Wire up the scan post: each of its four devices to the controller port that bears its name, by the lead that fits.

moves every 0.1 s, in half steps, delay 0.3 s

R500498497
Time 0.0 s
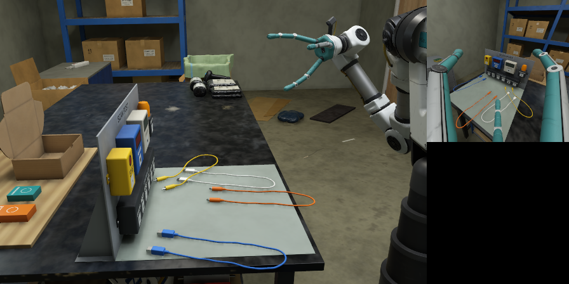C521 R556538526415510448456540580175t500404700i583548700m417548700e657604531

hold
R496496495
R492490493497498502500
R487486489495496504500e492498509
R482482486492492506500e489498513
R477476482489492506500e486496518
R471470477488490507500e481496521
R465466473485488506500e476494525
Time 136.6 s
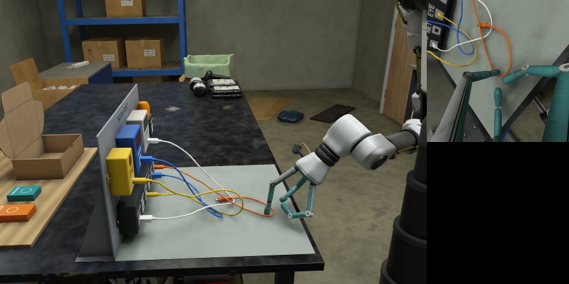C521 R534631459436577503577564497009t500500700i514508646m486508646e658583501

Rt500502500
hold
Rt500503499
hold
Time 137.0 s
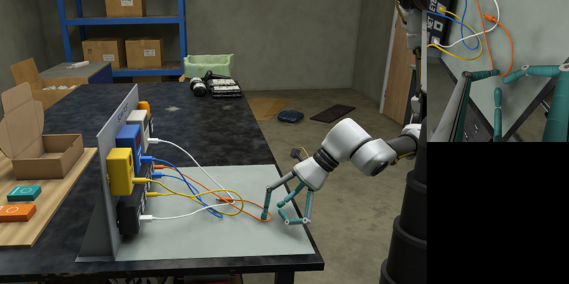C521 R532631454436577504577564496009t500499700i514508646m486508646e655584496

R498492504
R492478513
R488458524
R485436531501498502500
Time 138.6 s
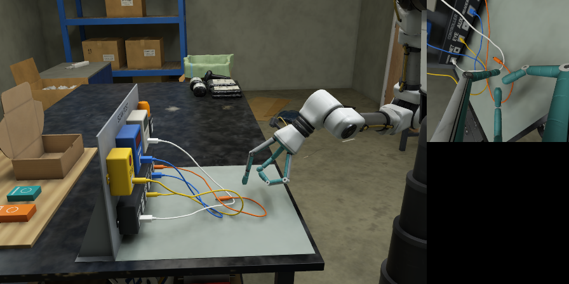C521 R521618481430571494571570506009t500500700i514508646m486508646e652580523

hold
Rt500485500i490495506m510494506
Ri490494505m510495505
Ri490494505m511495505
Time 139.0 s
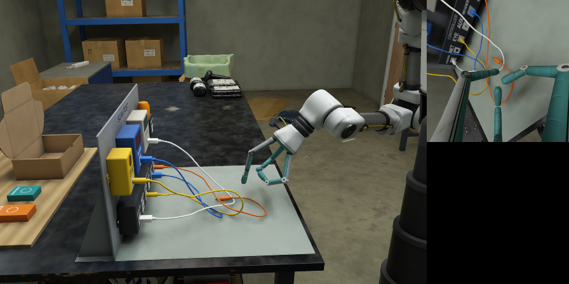C521 R521618481430571494571570506007t500493700i510506650m490506650e652580523

Ri489494505m511495505
Ri488495504m512496504
Ri488496504m513497504
Ri488497504m513497504
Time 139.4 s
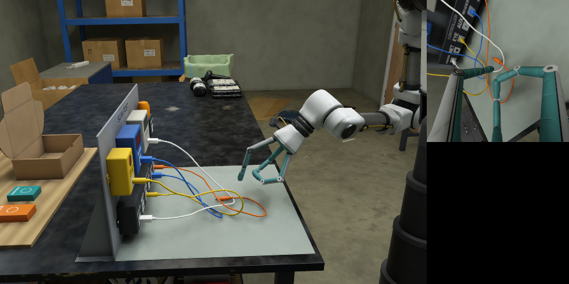C521 R521618481430571494571570506005t500483700i505500661m495499661e652580523

Ri487497504m513498504
Ri487497504m513498504
Ri489498504m511499504
Ri491500505m508501505
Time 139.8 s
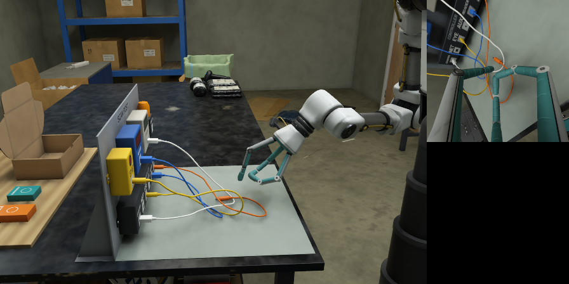C521 R521618481430571494571570506005t500483700i504498674m497497673e652580523

Ri494501505m507501505
Ri496502506m503504506
Ri499503506m501504506
Ri501504506m498505506
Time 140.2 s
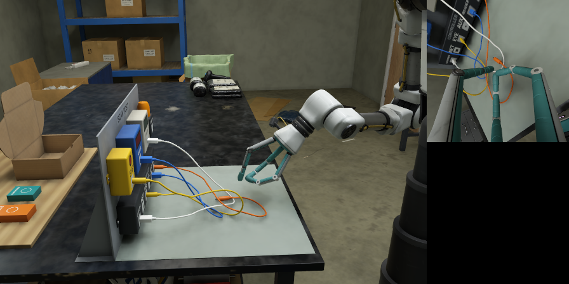C521 R521618481430571494571570506005t500483700i504499686m496497685e652580523

Ri504504506m496505506
Ri506504506m494505506
Rm495503505
hold
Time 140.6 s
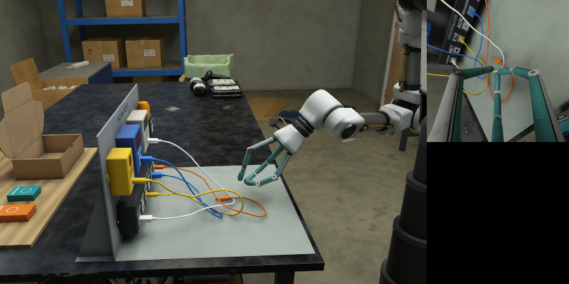C521 R521618481430571494571570506008t500483700i506504694m494502694e652580523

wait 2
R490508500498496501500
R478520504500492503500
R466528508500488503500
R462532508501486502500
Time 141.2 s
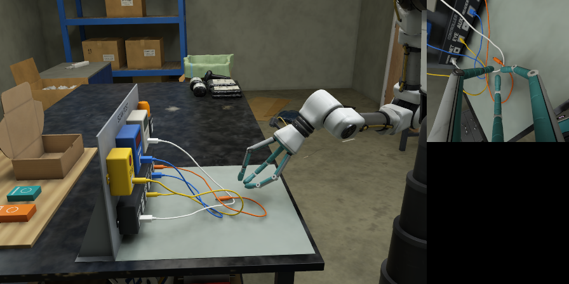C521 R521618481430571494571570506017t500483700i512507700m488506700e652580523

R462536506500488500500
R464536502
R473532497
R482526496e490506490
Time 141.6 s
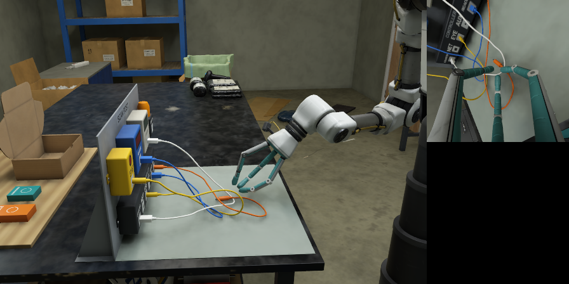C521 R516622482430570490570571510017t500483700i512507700m488506700e648579528

R492520496
R496516498
R499512498
hold
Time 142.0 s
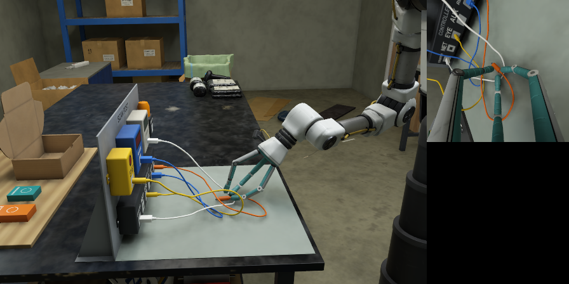C521 R511628482430571487569571512017t500483700i512507699m488506700e643580529

hold
hold
hold
Ri489497498m511497497
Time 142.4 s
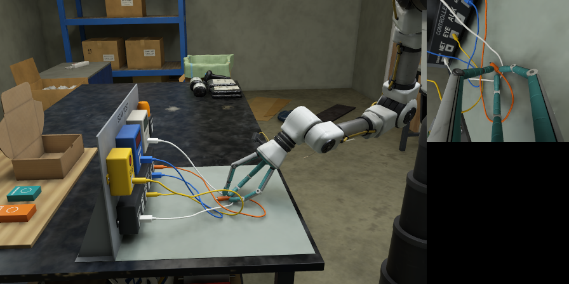C521 R510630482430570487569571512015t500483700i511503698m489503699e643580528

hold
hold
Ri489500497m510499497
Ri483502495m516500496
Ri478502492m523499493
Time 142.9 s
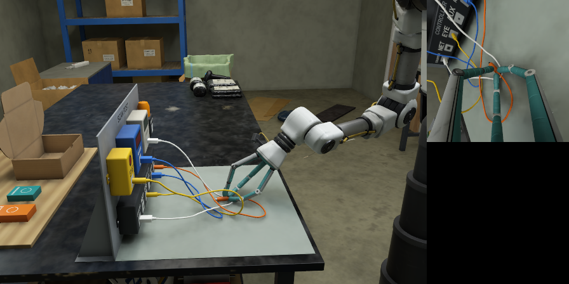C521 R510630482430570487569571512009t500483700i508499698m492500698e643580528

Ri473503490m528500491
Ri469503487m531501489
Ri466503485m533502487
Ri465503485m535502485
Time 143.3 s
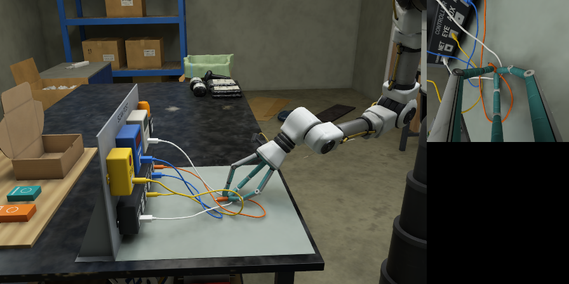C521 R510630482430570487569571512007t500483700i505500698m494500698e643580528

hold
hold
R502502499
R499502498
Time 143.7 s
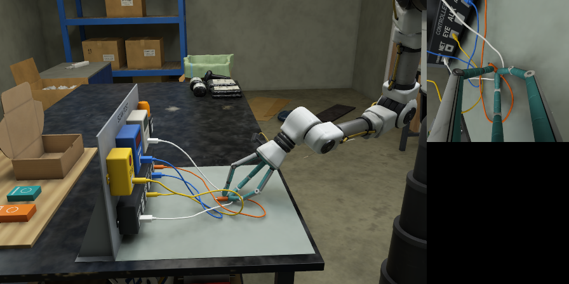C521 R510630482430570487569571512006t500483700i505502698m495502698e643580528

R493502498i494497498m507498497
R490502497i490495496m511495495
R486502495i486493494m516493493
R486500495i481494492m521495491
Ri477496490m525496489
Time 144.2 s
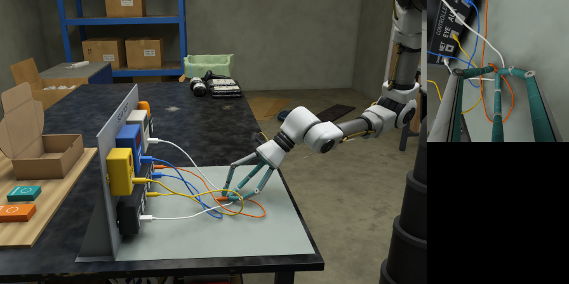C521 R510630482430570487569571512006t500483700i505502698m494502698e642580528

Ri472498488m529498487
hold
hold
Ri510505500m490505500
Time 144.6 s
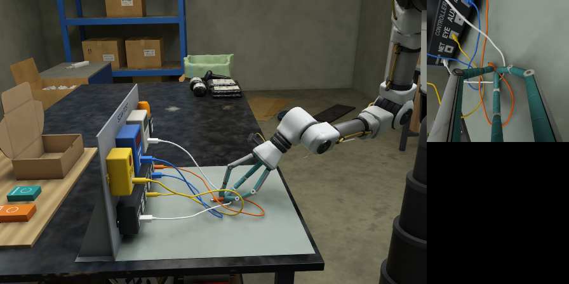C521 R507630481430571487570571512006t500483700i506498697m495499697e640581527

R500498497i515508499m485508499
Ri514507499m486507499
Ri509505501m491505501
Ri500502503m500501503
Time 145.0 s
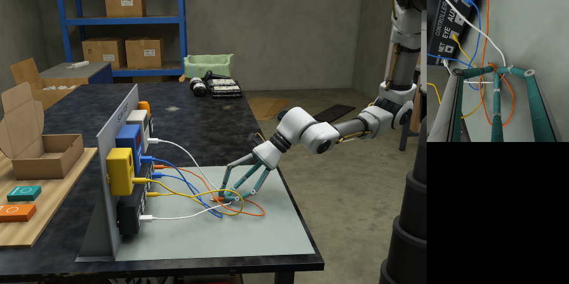C521 R507630481430570487569571512008t500483700i508500697m493500696e640581527

Ri498502504m503501504
hold
Ri498503502
Rm503502501
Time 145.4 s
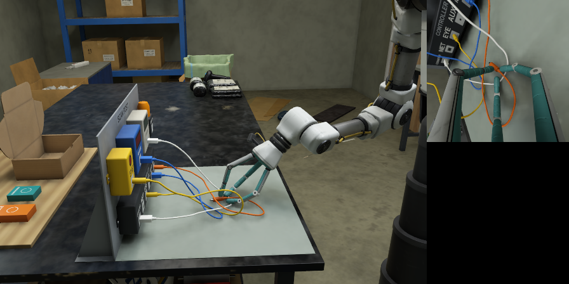C521 R507630481430570487569571512019t500483700i514503696m485505697e640581527

Rm504503501
Rm505504501
Rm504506501
Rm502507501
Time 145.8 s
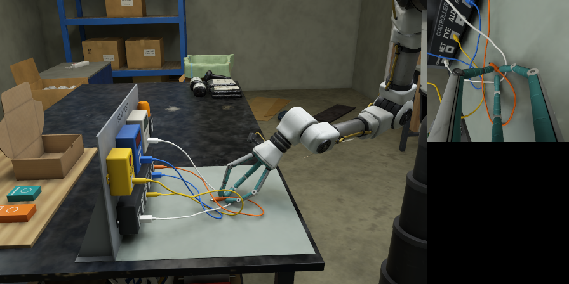C521 R507630481430570488569571512016t500483700i513503698m488505699e640581527

Rm499508501
Rm496508500
Rm493508500
Rm491508501
Rm489507502
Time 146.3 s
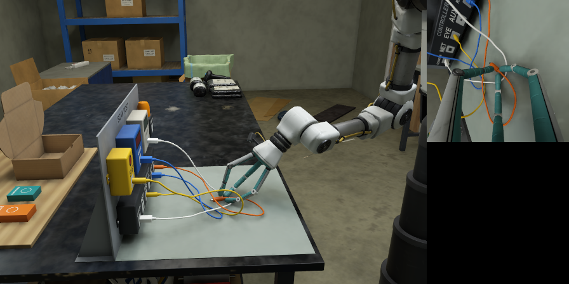C521 R507630481430570487569571512014t500483700i513504699m492506699e640581527

Rm489505504
R500502497m489504505
R500500497m492502505
R497500500500496500500m497503505
R494502502502488499500m502504504
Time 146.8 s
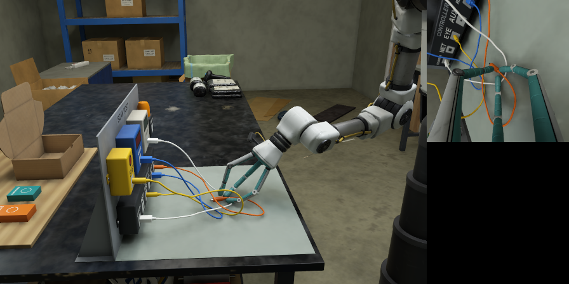C521 R507630481430570488569571512017t500483700i511504699m487507698e640581527

R492504503502486499500m507505501
R495508504m511507498
R498510501m512509494
R502510499m506513495
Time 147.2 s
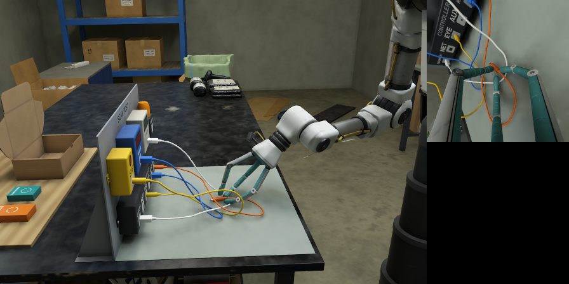C521 R507629481430570486569571514018t500483700i511505699m484505702e639580529

Ri500502501m500513495
Ri500504502m493512499
R503508500i500506503m487510504
Ri500508503m485504507
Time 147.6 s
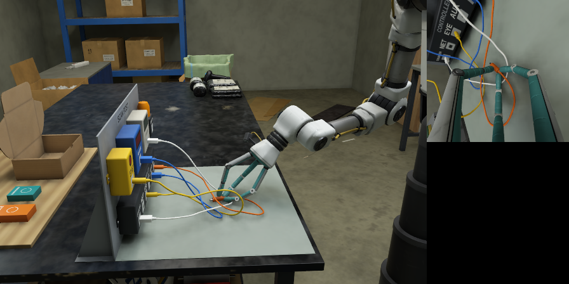C521 R506630481431570483568571517012t500483700i512504699m495506697e637579532

Ri502510503m489496506
Ri503512502m493492505
hold
Ri503504500m507503501
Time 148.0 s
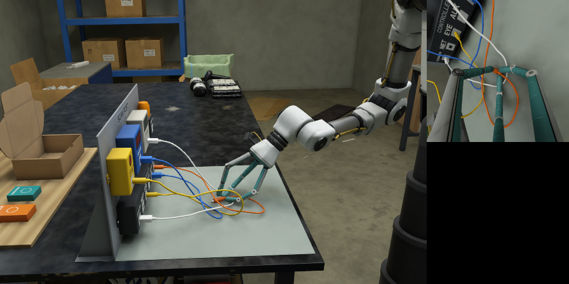C521 R506630482431570483568571517014t500483700i510504700m491509695e637579532

Ri489497496m517499496
Ri481494493m518498495
Ri474493491m523497492
Ri473495490m527497489
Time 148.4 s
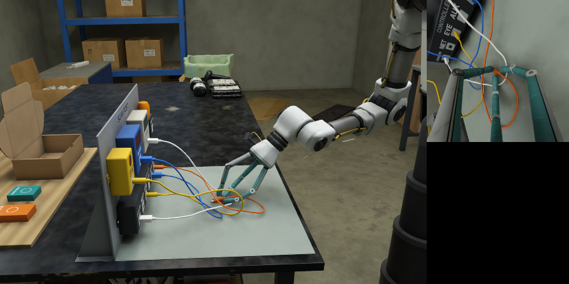C521 R506630482431570483568571517016t500483700i510503699m485502700e638579532

Rt500500499i471497489m532499487
Rt500501499i469498487m534501486
Rt500501498i467499486m535503485
Rt500501500i466501485
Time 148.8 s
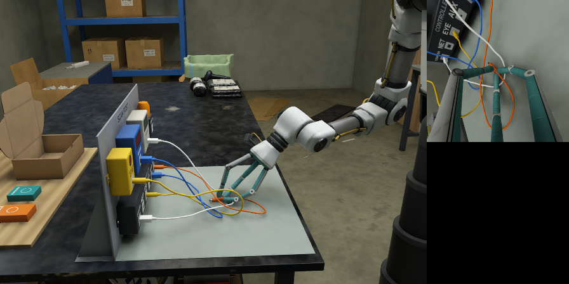C521 R506631482431571483568571517009t500482700i506500698m492500698e638579532

hold
R502502499
hold
hold
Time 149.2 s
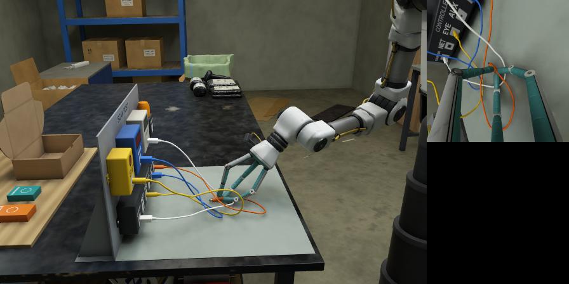C521 R506631482431571483568571517008t500483698i506501698m493501698e638579532

R503486500e501498504
R506466501e501494512
R512442506e504488522
R519426513e507484532
R523430515e511482534
R523444515e511484532
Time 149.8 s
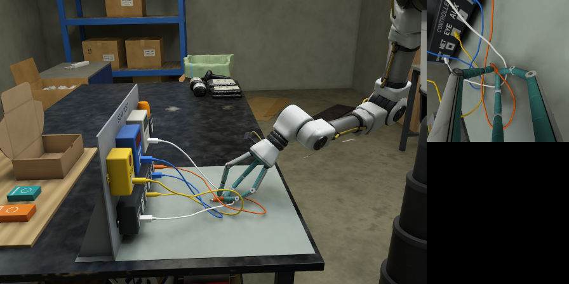C521 R506629482431571483569571517010t500483699i506505698m493505698e638579533

R516466508e510488520
hold
hold
hold
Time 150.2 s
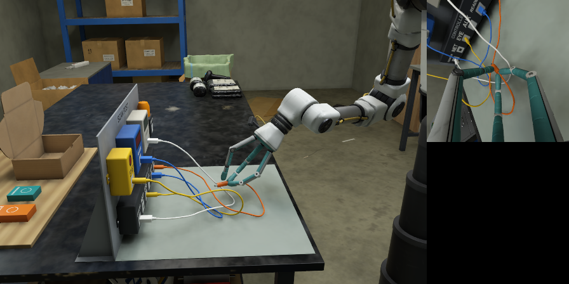C521 R509617484431571483569571517010t500483699i506506698m493505698e639576538

R502482513
R505462531
R503438558500502500500e502468556
R499424576500506500500
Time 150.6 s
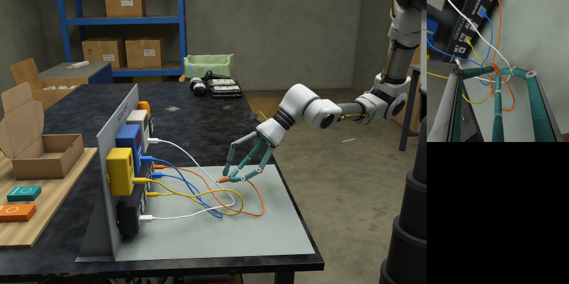C521 R510616485431571483569571517010t500483699i506506698m493505698e639576539

R486420589500510500500
R471422596500512500500e480456564
R456430599500514500500e469462555
R441438596500514500500e458468544
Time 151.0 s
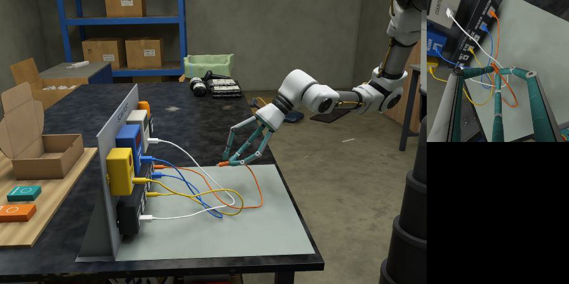C521 R510605496431571485569571515010t500483699i506506698m493505698e639572546

R424448589502516499500e440478529
R406454574502516499500e421486514
R392466555500516500500e405496496
R380474536501514502500e394502481
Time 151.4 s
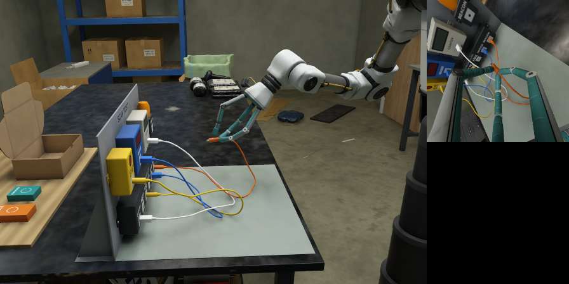C521 R502594514430571490570571510010t500483699i506506698m493505698e634565556

R378484520501510502500e391504471
R384488511e397500469
R404494504
R428496501
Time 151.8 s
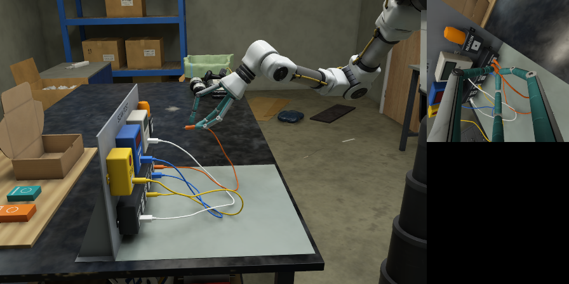C521 R482589524430571496571570503010t500483699i506506698m493505698e618564556

R460496500
hold
hold
hold
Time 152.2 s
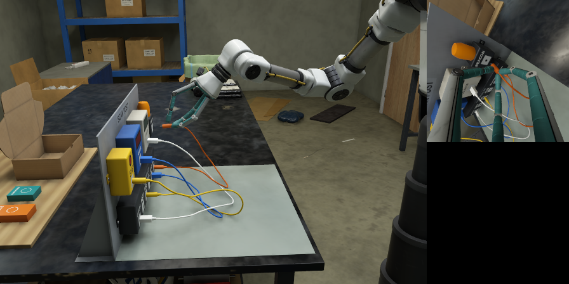C521 R466588526430571498571570503010t500483699i506506698m493505698e602563551

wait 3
R503496498
hold
hold
R493498498500492500500
R486500498500486500500e491476524
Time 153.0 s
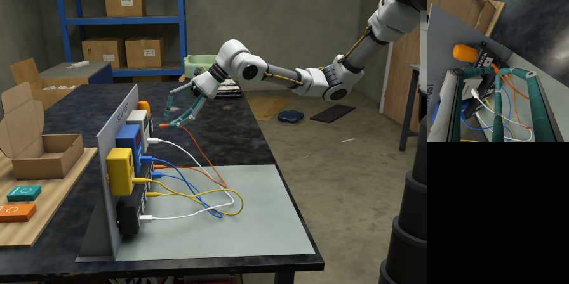C521 R465588526429571498571571503010t500483699i506506698m493505698e600563551

R483500497500488500500e489470528
R489502496e491474524
R494500495
R494502495500498500500
R492498496
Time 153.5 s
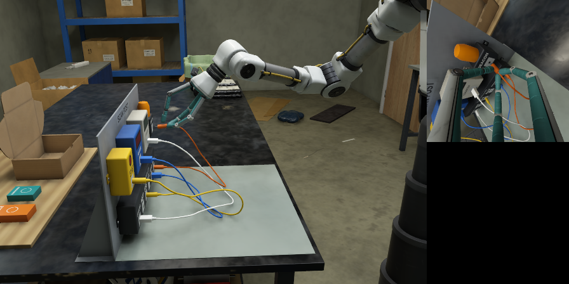C521 R463588525430571494571571507010t500483699i506506698m493505698e599560553

R490496497
hold
hold
hold
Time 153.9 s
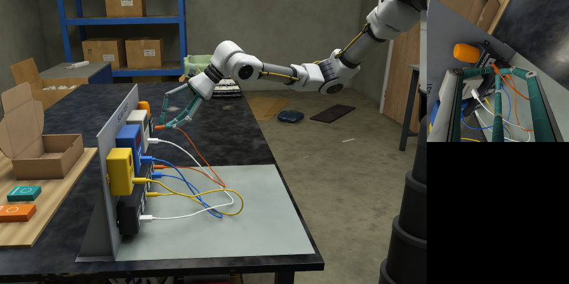C521 R461589525430571493571570508010t500483699i506506698m493505698e597559555

hold
R495498496
R492496496
R488496494
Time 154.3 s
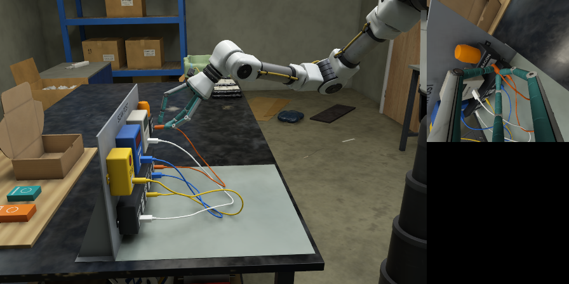C521 R461589525430571492571570508011t500483699i506508698m493506699e597558554

R486494495
hold
R490494497
hold
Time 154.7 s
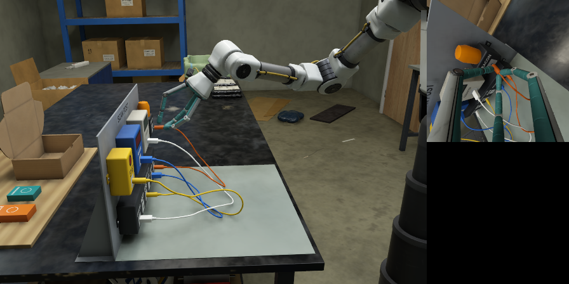C521 R460589525430571492571570508013t500483699i506510698m493508699e596558554

hold
R474488495
R456482495
R454478494
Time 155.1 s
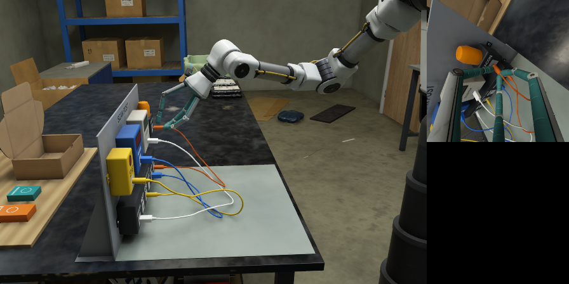C521 R459588525430571492571570508015t500483699i505512698m492510699e595558554

R463480497t500499500i495476497
R491496502i494468496
R516510505e534512509
R520514507m530486486
